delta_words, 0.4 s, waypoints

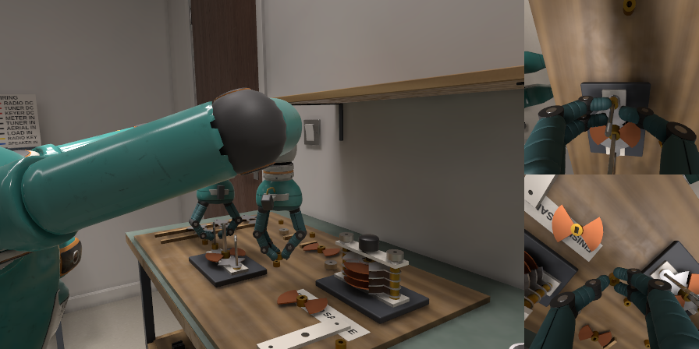R 26 263 721, -1 100 1, -96 -1 28, 4, tips 0 -11 145, 12 11 146, -12 10 146. L -124 280 868, -8 99 -7, 91 10 41, 11, tips 0 18 130, 12 -8 131, -12 -12 131. Base. Camera 346, -1 15 99, 100 4 0

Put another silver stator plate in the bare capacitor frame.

R left 66 up 54 away 27 tipleft 1 close 4t500508497i500494497m500494497 L up 50 away 26 tipaway 0 open 30t500511500i500481500m500484500
